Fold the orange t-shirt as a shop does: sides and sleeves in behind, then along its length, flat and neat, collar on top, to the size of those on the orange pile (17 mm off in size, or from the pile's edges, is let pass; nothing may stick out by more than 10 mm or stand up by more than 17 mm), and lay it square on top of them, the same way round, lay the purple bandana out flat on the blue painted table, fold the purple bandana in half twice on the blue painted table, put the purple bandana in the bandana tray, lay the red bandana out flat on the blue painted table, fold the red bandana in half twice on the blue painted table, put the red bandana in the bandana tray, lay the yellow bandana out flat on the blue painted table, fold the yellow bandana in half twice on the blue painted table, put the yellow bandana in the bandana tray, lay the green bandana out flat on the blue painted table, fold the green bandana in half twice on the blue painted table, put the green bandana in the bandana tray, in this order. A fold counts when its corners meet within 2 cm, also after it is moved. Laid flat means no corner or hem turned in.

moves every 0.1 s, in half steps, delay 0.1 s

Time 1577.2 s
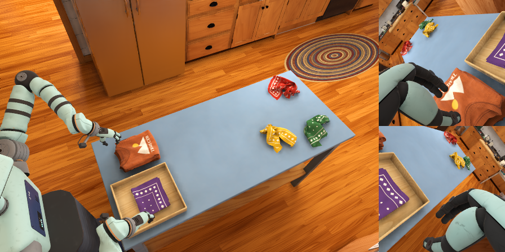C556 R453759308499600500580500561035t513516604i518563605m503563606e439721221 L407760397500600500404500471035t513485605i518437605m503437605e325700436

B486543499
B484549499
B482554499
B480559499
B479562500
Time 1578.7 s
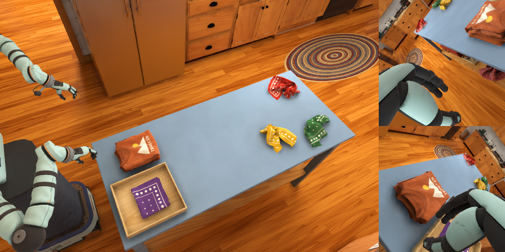C556 R384759376500600499580500560035t513516604i518563605m503563606e371721287 L339760466500600499404500472035t513485605i518437605m503437605e259700504

B492525499
B494517500
B497509500
B500504498
B500505493
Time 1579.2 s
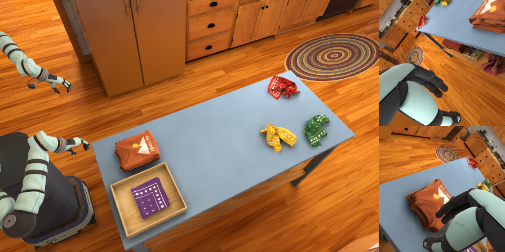C556 R375759385500600499580500560035t513516604i518563605m503563606e361721296 L330760475500600499404500472035t513485605i518437605m503437605e250700513

B500510487
B500515480
B501521473
B501527466
B501531461
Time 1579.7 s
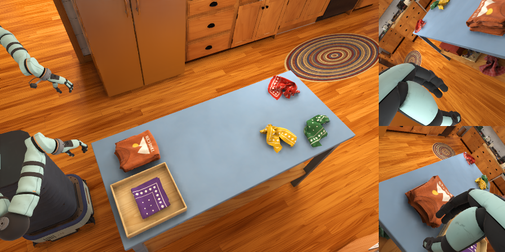C556 R372759383500600500584500555035t513516604i518563605m503563606e353721296 L333759475500600500402500478035t513485605i518437605m503437605e255700519

B501535455
B502540449
L498498500 B502544444
B503548439
B503552435
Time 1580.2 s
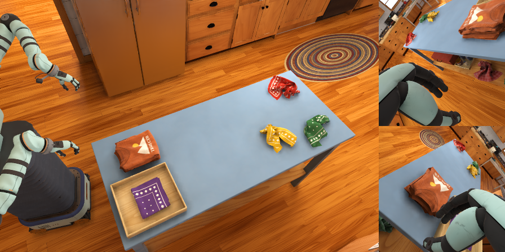C556 R363759381500600500592500539035t513516604i518563605m503563606e328721300 L342760479500600500400500496035t513485605i518437605m503437605e272700537

B503555431
B504557427
B504560424
B504561422
B505563420
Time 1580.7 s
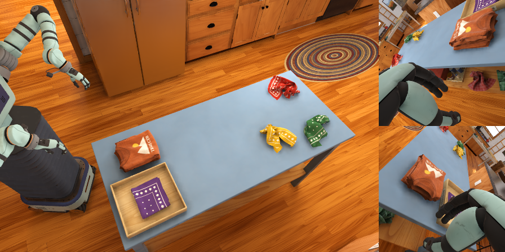C556 R349759383500600500599500512035t513516604i518563605m503563606e293722313 L355760483500600499403500523035t513485605i518437605m503437605e304700557

B505564419
B505565418
B505565417
B505565417
B505564419
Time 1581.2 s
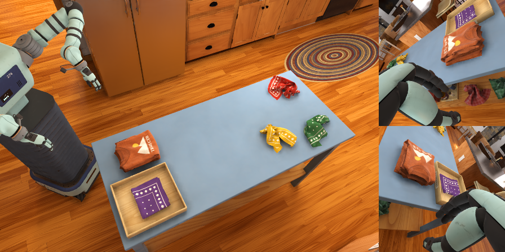C556 R334759389500600500598500481035t513516604i518563605m503563606e259722340 L371760482500600499415500553035t513485605i518437605m503437605e345700568

B505563420
B504562421
B504559424
B504557428
B504555431
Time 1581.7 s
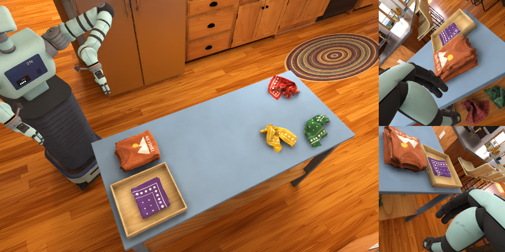C556 R322759399500600500588500452035t513516604i518563605m503563606e236722375 L385760477499600500435500576035t513485605i518437605m503437605e387700566

B503551435
B503548439
B502544444
B502540449
B502536454
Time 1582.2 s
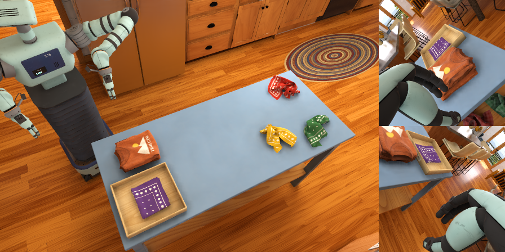C556 R315759409500600500573500432035t513516604i518563605m503563606e226721407 L396760469499600500455500590035t513485605i518437605m503437605e419700555

B501532460
B500527466
B501521473
B501516479
B500511486
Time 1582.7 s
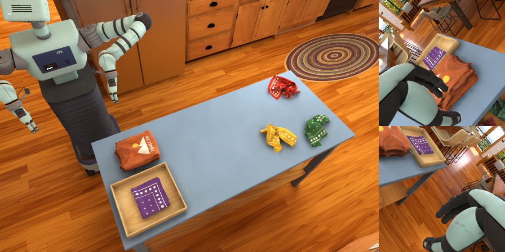C556 R313759416500600500562500422035t513516604i518563605m503563606e223721427 L401760464499600500469500595035t513485605i518437605m503437605e436700545

B500506493
hold
B500503500
B501508500
B502513500
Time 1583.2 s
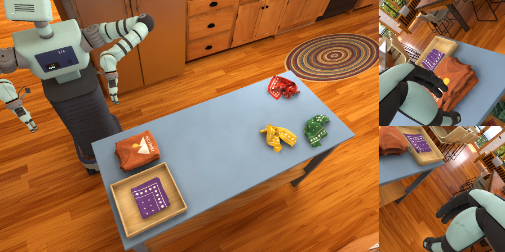C556 R312759417500600500560500420035t513516604i518563605m503563606e224721431 L401760462499600500472500596035t513485605i518437605m503437605e440700544

B502517500
B502521500
B503525500
B504528500
B505532500
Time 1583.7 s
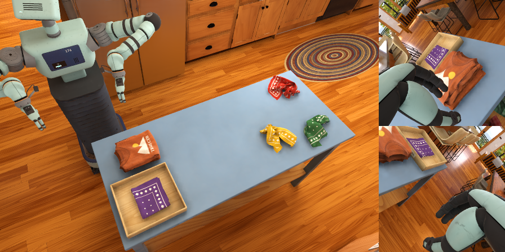C556 R322759421500600500560500420035t513516604i518563605m503563606e233721434 L411760466499600500472500596035t513485605i518437605m503437605e449700547

B505536501
B505540500
B506543500
B506547500
B506550500
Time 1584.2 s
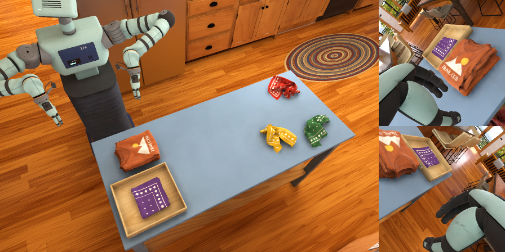C556 R341759427500600500560500420035t513516604i518563605m503563606e253721441 L431760473499600500472500596035t513485605i518437605m503437605e469700554

B507553500
B508556500
B508559500
B508561500
B508563500
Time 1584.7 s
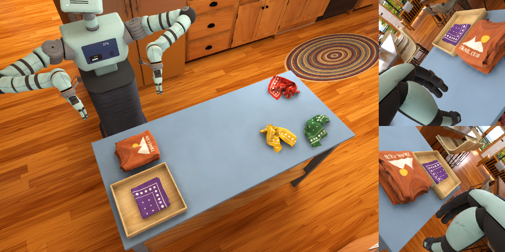C556 R370759437500600500560500420035t513516604i518563605m503563606e282721451 L459760482499600500472500596035t513485605i518437605m503437605e498700564

B509565500
B509567500
B509569500
B509570501
B509571501
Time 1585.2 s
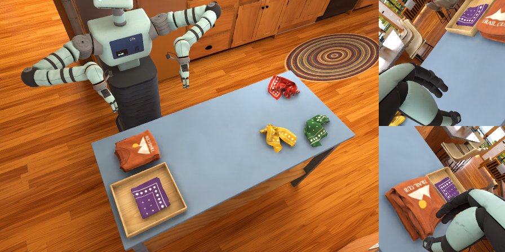C556 R405759450500600500560500420035t513516604i518563605m503563606e317721463 L494760495499600500472500596035t513485605i518437605m503437605e533700576

B510572500
B510572500
B510573500
B510574500
B510573500
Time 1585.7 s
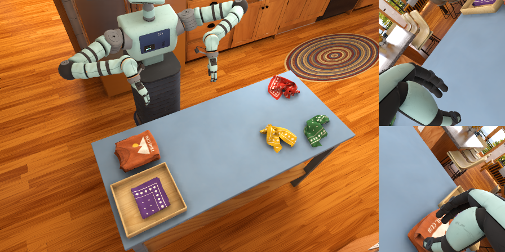C556 R444759463500600500560500420035t513516604i518563605m503563606e355721476 L533760508499600500472500596035t513485605i518437605m503437605e571700589

B509573500
B509572500
B510572500
B510570500
B509569500
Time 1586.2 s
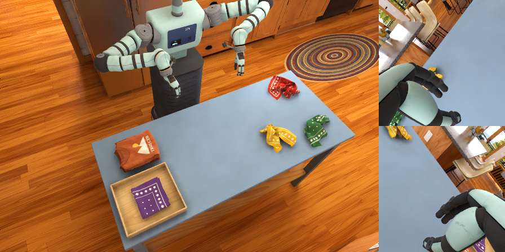C556 R482759477500600500560500420035t513516604i518563605m503563606e394721490 L572760522499600500472500596035t513485605i518437605m503437605e610700603

B509568500
B509566500
B508564500
B508562500
B508560500
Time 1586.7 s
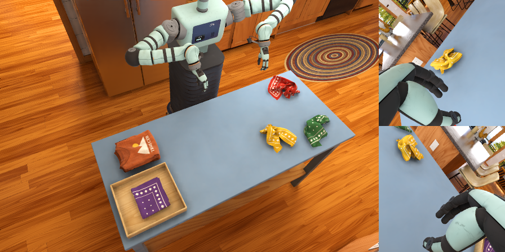C556 R518759489500600500560500420035t513516604i518563605m503563606e429721502 L608760534499600500472500596035t513485605i518437605m503437605e645700615

B508557500
B507554500
B507551500
B506549500
B506545500
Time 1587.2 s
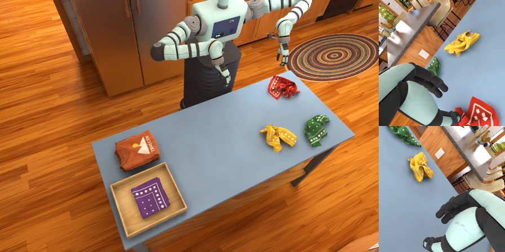C556 R548759499500600500560500420035t513516604i518563605m503563606e459721512 L637760544499600500472500596035t513485605i518437605m503437605e675700626

B505541500
B505538500
B505534500
B504530500
B503526500
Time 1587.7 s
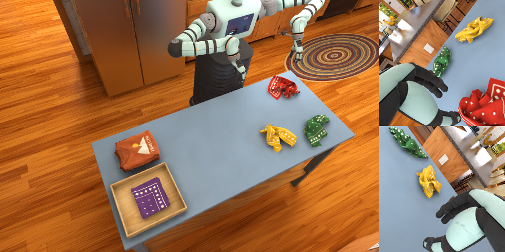C556 R570759507500600500560500420035t513516604i518563605m503563606e481721520 L659760552499600500472500596035t513485605i518437605m503437605e697700633

B503523500
B503518500
B502514500
B501510500
B501506500
